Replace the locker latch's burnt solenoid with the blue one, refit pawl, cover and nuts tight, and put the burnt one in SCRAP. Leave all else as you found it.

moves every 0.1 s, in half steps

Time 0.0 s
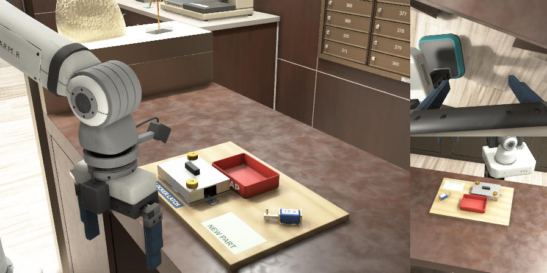C524 R468606382500600500582500443110e390523427

R500500500500500500460
R503502518500508500460
R511504543500520500460
R517508571500532500500
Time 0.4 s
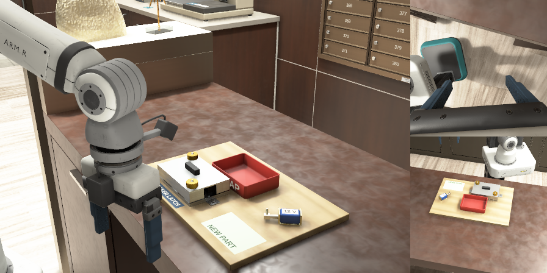C524 R469606389500600500576499434096e389523428

R523512594500542500460
R526514605500548500460
R525514609500550500460
R525512609502550501465
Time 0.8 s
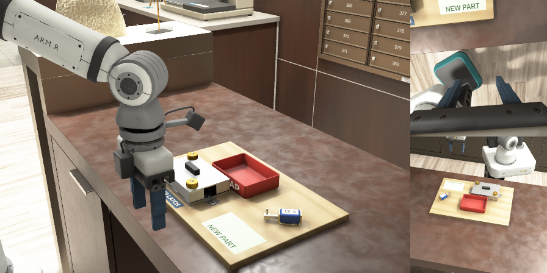C524 R475609411500600499547499412060e389522431

R526512612502550501500
R526514612500550500500
R527514610501550498500
R527514610502550499500
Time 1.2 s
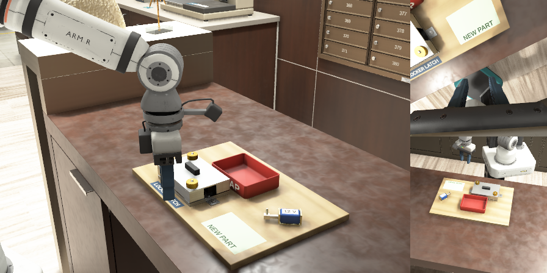C524 R481612436500600499511499401038e392523434

R527514610502550501500
R527514610500550500500
R527514608501550498500
R523512592502542499500
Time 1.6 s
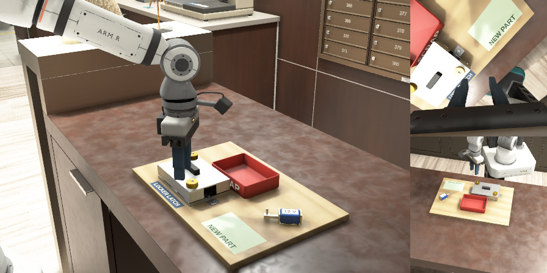C524 R486615459500600499474499403038e400525439

R516508567502532501500
R509504542502520501500
R507502521
R502502507501504498500
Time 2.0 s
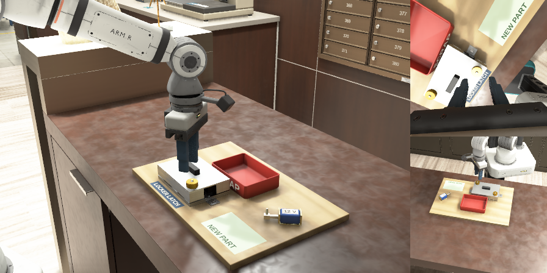C524 R488616467500600500463500407038e405526443

R501500502500502500500
hold
hold
R501502498
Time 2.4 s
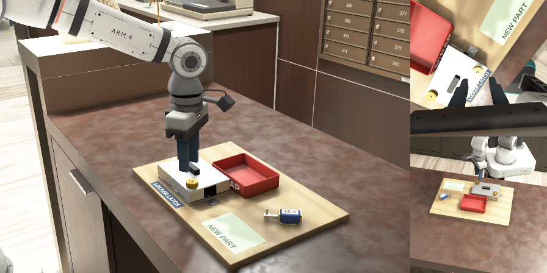C524 R488616467500600500462500407038e405526443

R504506499
R511512499
R508524500
R504534501501500498500
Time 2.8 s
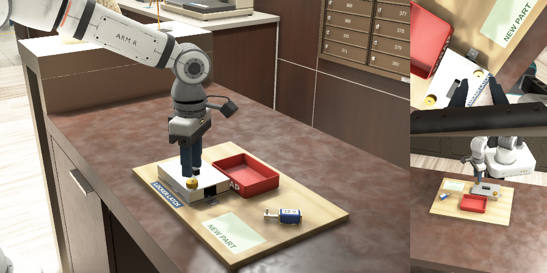C524 R490620467500600500462500408038e407527443

R500538500
R500536500
R500526500
R500514500
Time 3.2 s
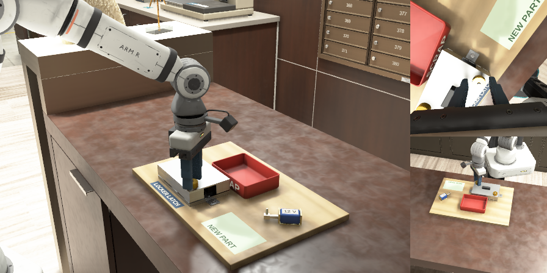C524 R490627467500600500462500407038e410528444

R500506500
hold
hold
R500498500500500500462
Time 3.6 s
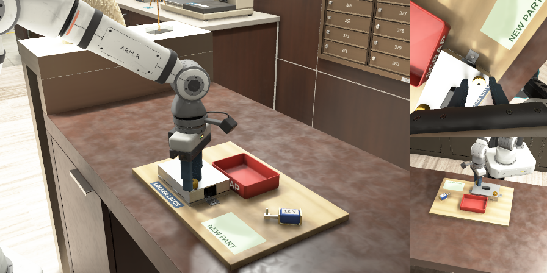C524 R490628467500600500462500407038e410528444

hold
hold
hold
R500500500
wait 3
